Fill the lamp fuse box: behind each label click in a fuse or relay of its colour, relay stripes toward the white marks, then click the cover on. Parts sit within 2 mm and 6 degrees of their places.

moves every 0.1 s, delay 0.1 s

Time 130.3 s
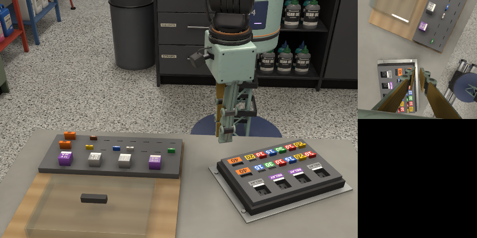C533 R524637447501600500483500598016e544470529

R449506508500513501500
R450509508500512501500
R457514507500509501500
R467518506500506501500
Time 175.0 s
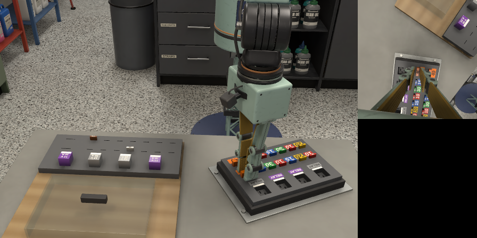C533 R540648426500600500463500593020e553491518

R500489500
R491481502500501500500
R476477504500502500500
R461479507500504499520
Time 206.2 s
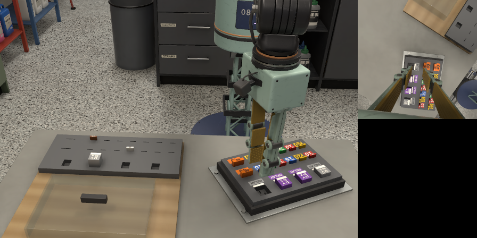C533 R540638422501600499467501594040e553487519

R450494511501506501500
R450496510501506501500
R449497510500507501500
R449498510500508501500
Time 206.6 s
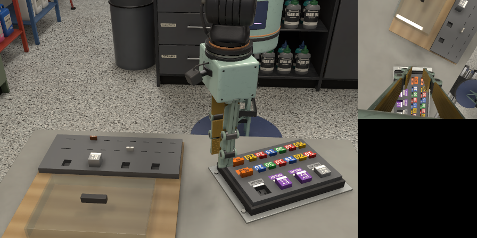C533 R521636425500600500474500597040e543486522

R450498510500508500500
R450498510500507500500
R450499511500507501500
R450500510500508501500
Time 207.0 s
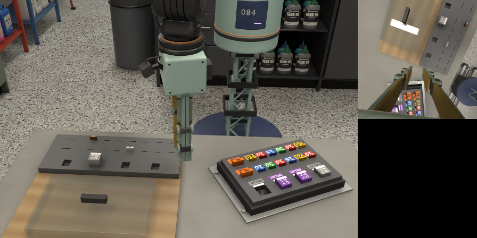C533 R499635430501600500486501599040e530487525

R450501510501508501500
R449502510501507501500
R449502510500506501500
R449503510499506501500
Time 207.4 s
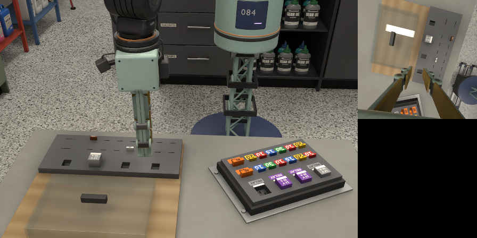C533 R477635434501600501497500600040e517491528

R450507511500505501500
R452508510500504501500
R458510508500503502500
R466512507500503502500
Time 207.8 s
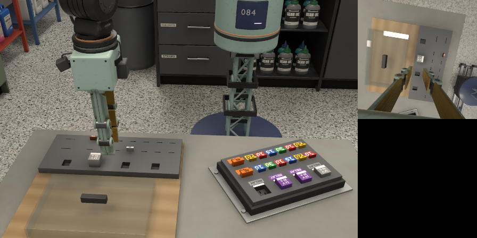C533 R454638439501600501505499600040e501500531

R477513504
R489512502
R497508500499500501500
hold
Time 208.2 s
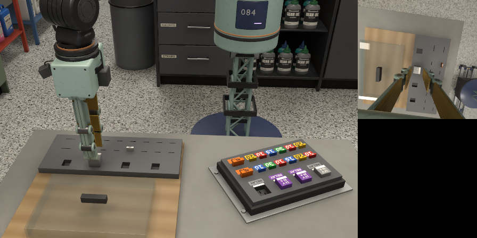C533 R448643440501600501506499600040e498505532

hold
hold
hold
R501506500
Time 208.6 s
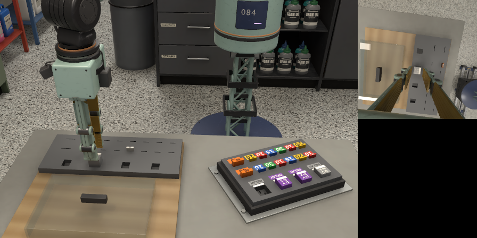C533 R448643440500600500506500600040e498505532

R501512500
R500513500
R500508500
hold
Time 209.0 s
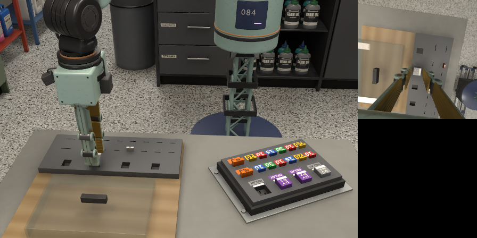C533 R448648440500600500506500600040e498508531

hold
hold
R500500500500500500460
hold
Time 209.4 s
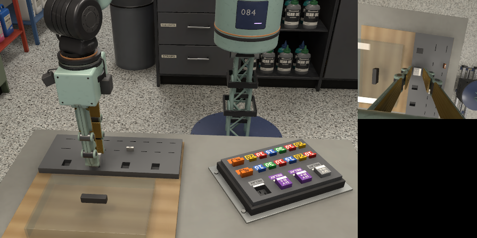C533 R448648440500600500506500600040e498508531

hold
hold
hold
hold
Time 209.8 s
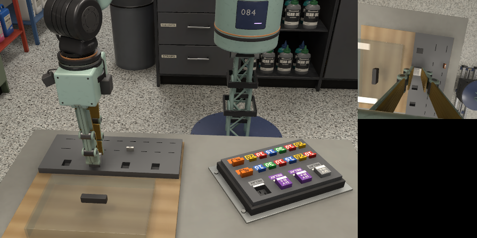C533 R448648440500600500506500600027e498508531

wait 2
R500488500
R502476499
R514471496500499500500
R529477492501498500500
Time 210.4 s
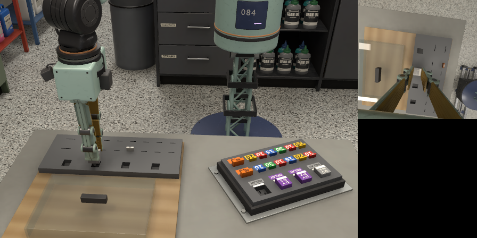C533 R448643439500600500506500600026e498504532

R541483489501497500500
R547487487501496500500
R549491486501495500500
R550494486501494499500
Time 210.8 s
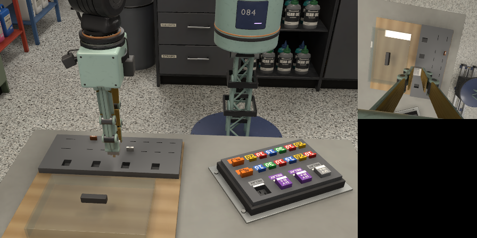C533 R464635435499600499502501600026e508494530

R550494487501493499500
R550496487500492499500
R550497486500492499500
R550498486500492499500
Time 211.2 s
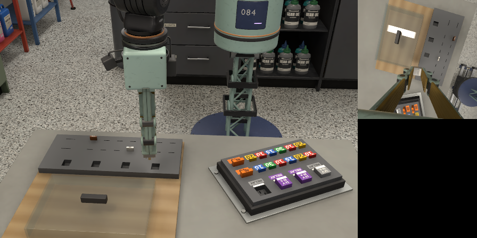C533 R486632430499600500491500600026e521490526

R550499486500491499500
R550499486500491499500
R549500486500492499500
R549501486500492499500
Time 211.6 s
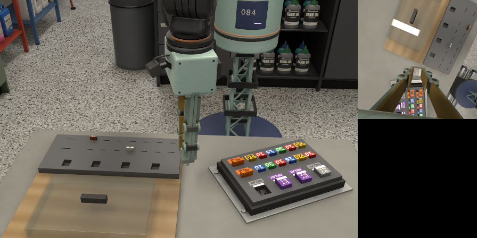C533 R510632423499600500477499597026e538489522

R550504486500493499500
R550504486499494499500
R548507487499495499500
R546509488500495499500
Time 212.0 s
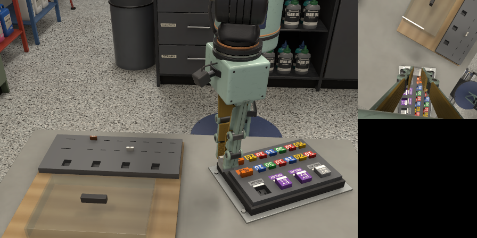C533 R529633418499600500468499595026e547491519

R538513490500496499500
R528514492
R516512495
R506510498
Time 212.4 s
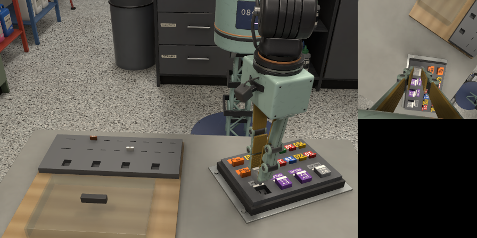C533 R547638413499600501463499593026e558498515

R500506500
hold
R500499500
hold
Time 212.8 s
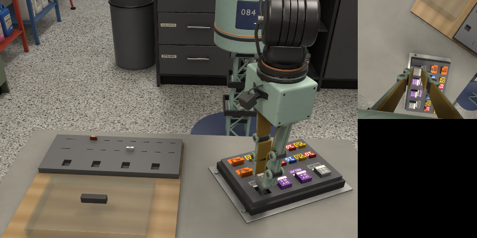C533 R547641413500600500463500593026e558498515

R500501500
R500504500
R500507500
R500509500
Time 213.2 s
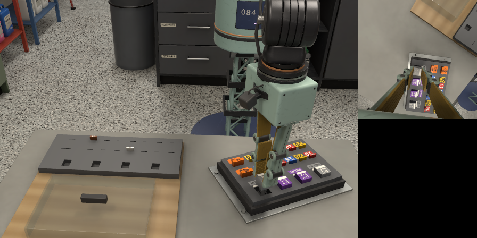C533 R548641413500600500463500593026e558499515

R500508500
R500507500
R500507500
hold
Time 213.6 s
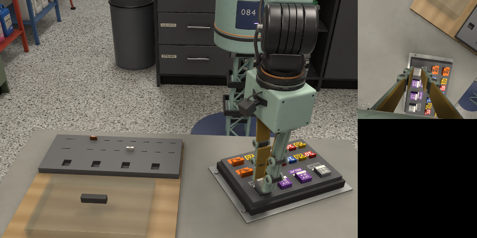C533 R548645413500600500463500593026e558502514

hold
hold
R500505500
R500509500
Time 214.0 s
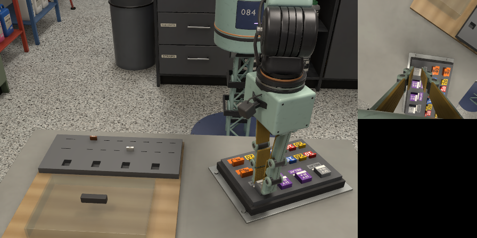C533 R547646413500600500463500593026e558502514

R500512500
R500514500
R500517500
R500520500
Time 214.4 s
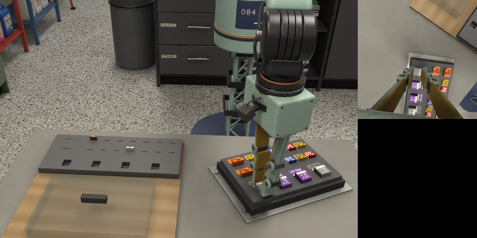C533 R547648413500600500463500593026e558503514

R500517500
R500516500
R500509500
R500501500
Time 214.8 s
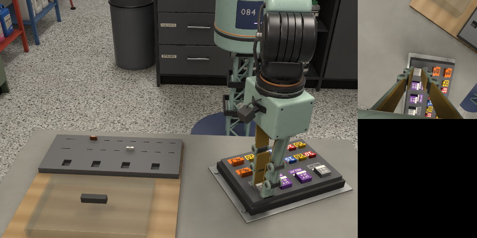C533 R547648413500600501463499593026e558504514

R500500500
R500499500
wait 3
R500499500499500500513
hold
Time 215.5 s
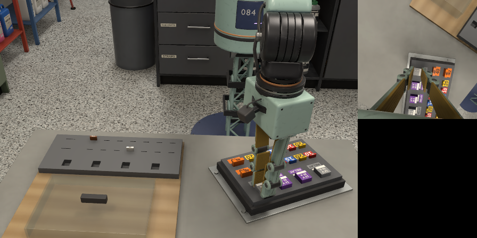C533 R547648413500600500463500593026e558503514

hold
hold
hold
hold
hold
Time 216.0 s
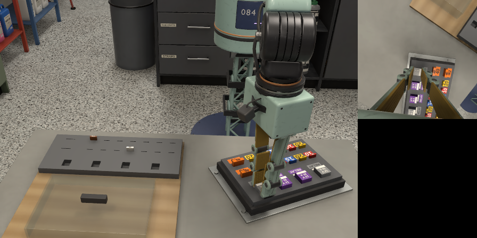C533 R547648413500600500463500593028e558503514

hold
R500500500
R500492500
R500484500
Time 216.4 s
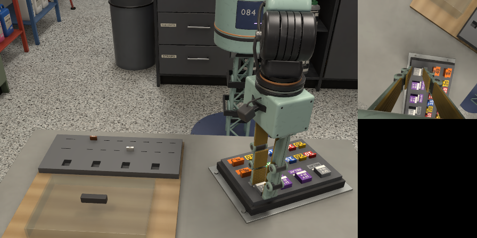C533 R547648413500600500463500593040e558502514

R500478500
R500479500
R500486500
hold
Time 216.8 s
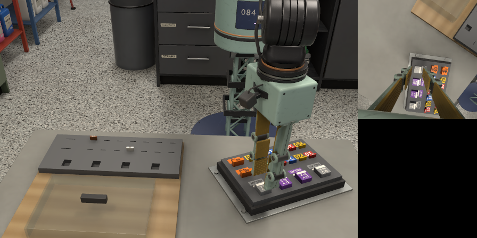C533 R547639413500600499463501593040e558496516

hold
hold
R500499500
hold
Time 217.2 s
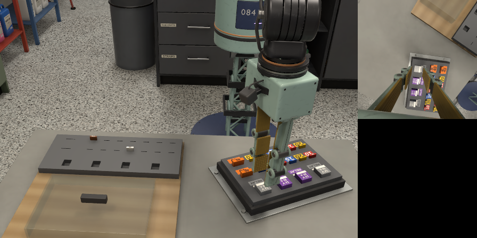C533 R547638413500600500463500593040e558496516

hold
R500499500
hold
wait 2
B500497500
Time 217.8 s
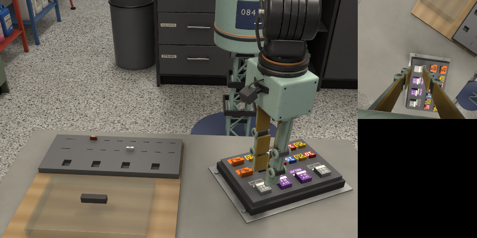C533 R547638413500600500463500593040e558496516

B500486500
B500472500
B500458499
B500449499
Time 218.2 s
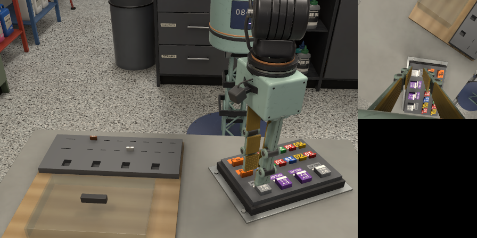C533 R537638414499600500463500593040e547496516

B500446500
B500448500
B500455499
B500466499
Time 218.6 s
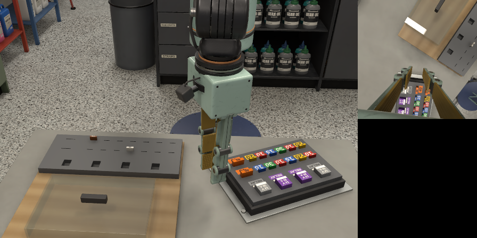C533 R516638415500600500463500593040e529496517

B500480500
hold
hold
hold
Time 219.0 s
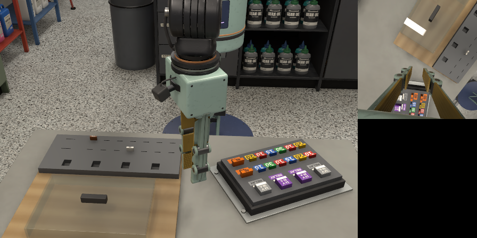C533 R509638415501600500464501593040e519496518

hold
hold
hold
R490499498500502500500
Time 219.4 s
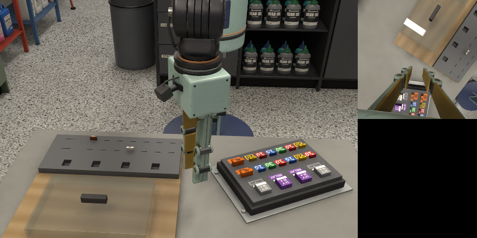C533 R509638415500600500464500593040e520496518

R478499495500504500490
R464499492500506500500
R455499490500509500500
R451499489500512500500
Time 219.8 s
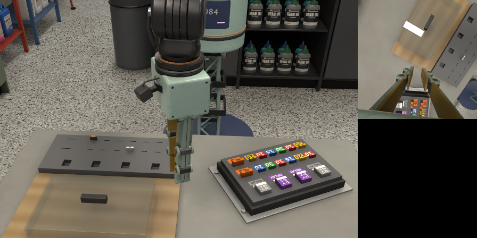C533 R495637412500600500472500596030e512502517

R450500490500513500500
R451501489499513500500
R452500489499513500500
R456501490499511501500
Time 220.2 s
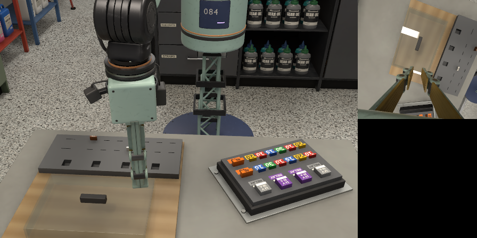C533 R476637408501600501489500599030e502513517

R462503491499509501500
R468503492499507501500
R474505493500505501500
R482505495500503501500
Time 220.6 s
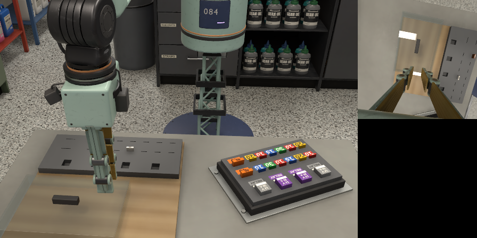C533 R461637404501600500502500600030e492531516

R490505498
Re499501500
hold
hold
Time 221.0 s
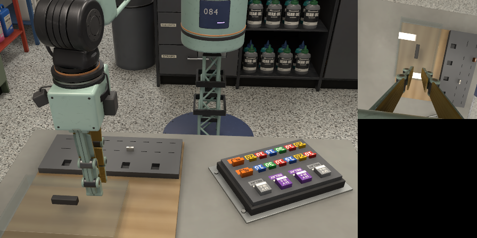C533 R457639404500600500504500600030e490546517

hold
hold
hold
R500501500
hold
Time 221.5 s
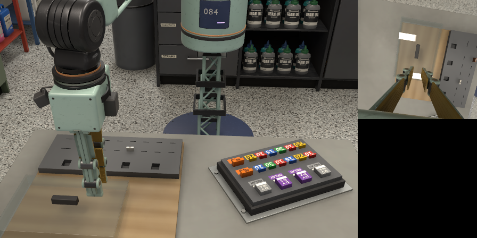C533 R457639404500600500504500600030e490546517

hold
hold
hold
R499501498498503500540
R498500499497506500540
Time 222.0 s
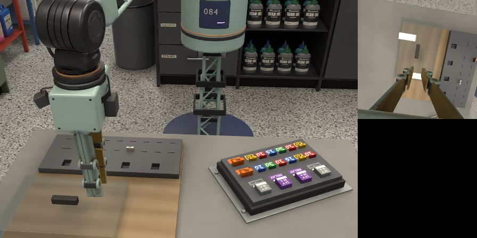C533 R457639403500600500504500600030e490547517

R497497500496507500540
R494500499495513500529
R491500499495523499500
R487498499495531498500
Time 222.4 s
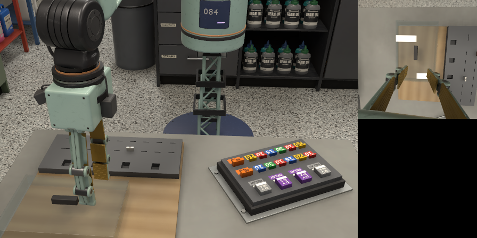C533 R455639403500600494527506596072e488526518

R484500498496537498500
R484501499497540497500
R484500499497542496500
R483501499498542496500
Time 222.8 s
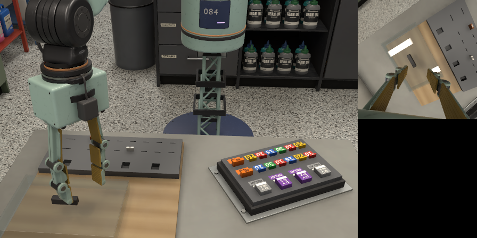C533 R449640403499599490571508570072e485524519

R483501499498541496500
R485502498499538496500
R487501499499534496500
R490502499499527497500
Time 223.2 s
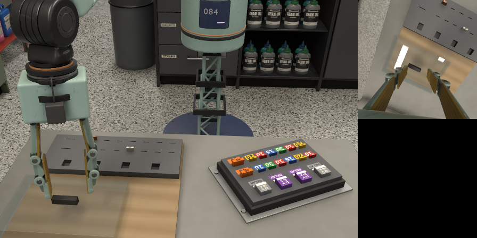C533 R442640402499599488598503518072e482527520

R493500500499518498500
R496499499500510499500
R498500500
hold
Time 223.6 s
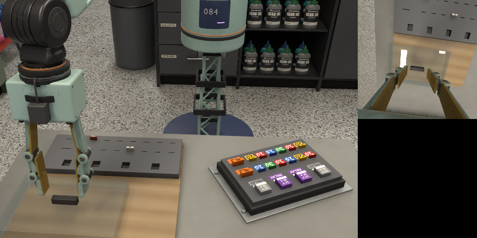C533 R439640402499599488600500493072e480531520

hold
hold
R499508500
R499515501
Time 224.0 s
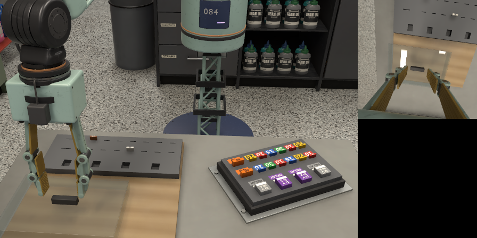C533 R439640402499599488600500494072e480531520

R499517501
R500511500
hold
R500502500
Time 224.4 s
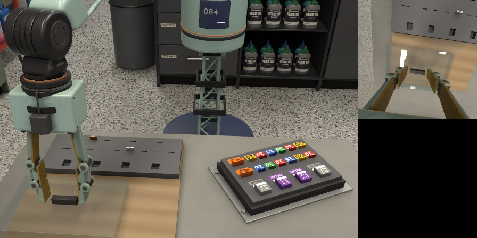C533 R439646402499599488600500494072e479535520

hold
R500500500499500500460
R500500500500500500460
R500499500500500500460
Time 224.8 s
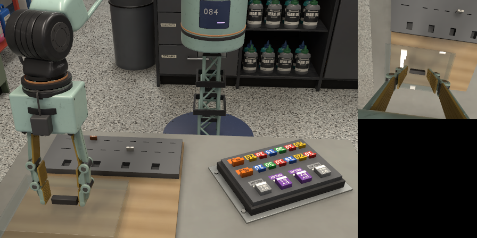C533 R439646403499599488600500494066e479534520

R500500499500500500460
R500500500500500500490
R500500500500500500490
R500500500500500500490
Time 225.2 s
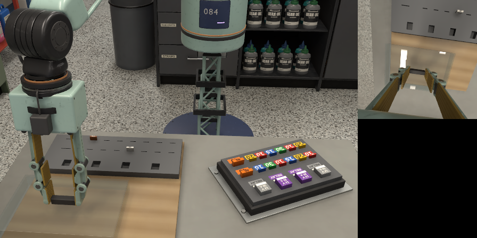C533 R439646403499599488600500494055e479534520

hold
hold
hold
hold
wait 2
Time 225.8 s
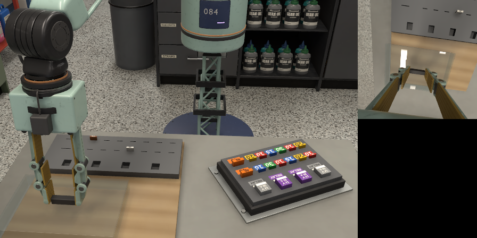C533 R439646403499599488600500494055e479534520

hold
R500491500
R502481500
R512471503
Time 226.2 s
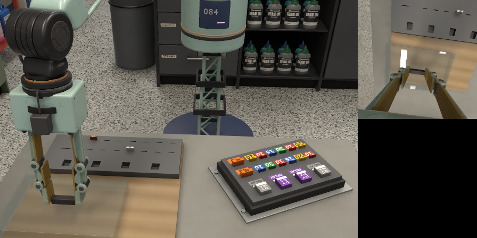C533 R439644402499599488600500494055e480530521

R525471507500499500500
R539473510501498500500
R547479512501497500500
R550486512502496500500
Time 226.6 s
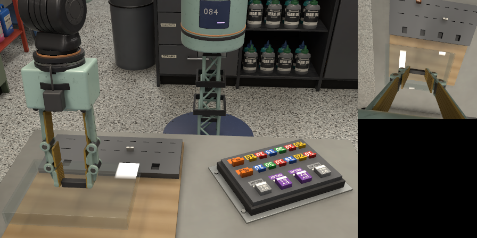C533 R448634405499599486600500495055e485511522

R551489513502495500500
R551491513502494499500
R551492513502494499500
R550493512501494499500
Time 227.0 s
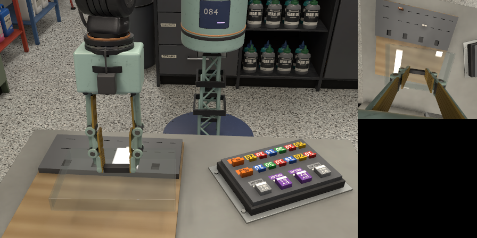C533 R470629411499599486600502502055e497491524

R551494512501493499500
R552496513502493499500
R551496513502493499500
R551497512501493499500
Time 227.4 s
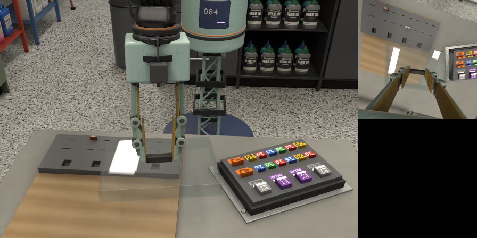C533 R495627417500599487599502513055e513477526

R551497512501493498500
R551499512501493499500
R551499513502493499500
R551500513501493499500
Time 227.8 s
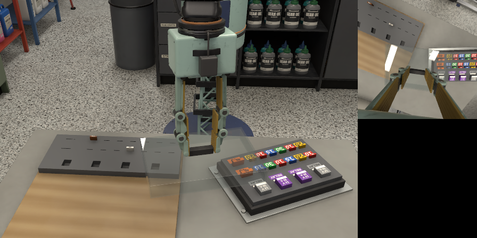C533 R515626422502599487597501522055e522472527

R551500512501493499500
R551501513501494499500
R551503513501495499500
R549505512500496499500
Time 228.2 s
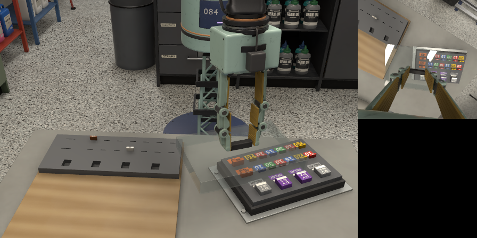C533 R537627428503599488595501532055e535468529

R547506511500497499500
R540508509501498499500
R530511508501498499500
R516512504
